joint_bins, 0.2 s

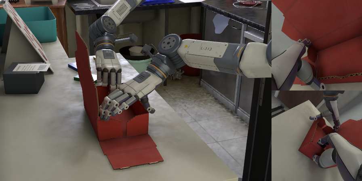R joints 32 45 -61 92 90 -39 -64, 487 -129 817, 16 16 -97, 16 97 19, 3, tips 14 39 122, 24 57 124, 6 57 124, -10 43 56, -22 42 51. L joints 38 25 -79 98 -7 -75 88, 522 49 823, 21 -1 -98, -97 -11 -21, 96, tips 15 37 106, 21 -129 107, 4 -131 108, -13 -130 104, -30 -124 84. Torso joints 787. Base. Camera 941 912 1311, -42 -82 -39, -89 46 0

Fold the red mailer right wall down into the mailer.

128 128 128 128 128 128 128 0 128 128 128 128 128 128 128 128 128 128 128 128 128 128 128 128 128 128 128 128 128 128 255 128 128 128 128 128 128 128 129 128 128 128 128 128 128 128 128 128 128 128
